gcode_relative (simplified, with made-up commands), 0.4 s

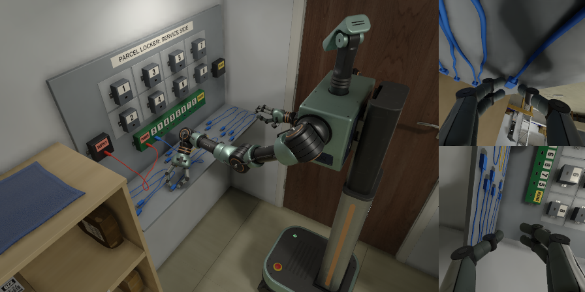R 485 -245 940, 99 8 -14, 11 27 96, 26, tips 0 -22 145, 12 21 147, -12 21 147. L 604 329 840, -11 71 -69, -88 -40 -26, 20, tips 0 18 145, 12 -18 146, -12 -19 146. Base. Camera -164 1007 1849, 46 -63 -62, -83 -56 -5

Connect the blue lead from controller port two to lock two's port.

T1 G91 G1 X0.3 Y0.0 Z-0.2 A0.0 B0.0 C0.0 S26.9
T2 G91 G1 X0.1 Y-0.2 Z0.2 A0.0 B-0.2 C0.1 S0.0
T2 M100 (thumb) 0.0 -29.0 -16.5
T2 M100 (index) 0.0 25.2 -12.3
T2 M100 (middle) 0.0 23.5 -11.0
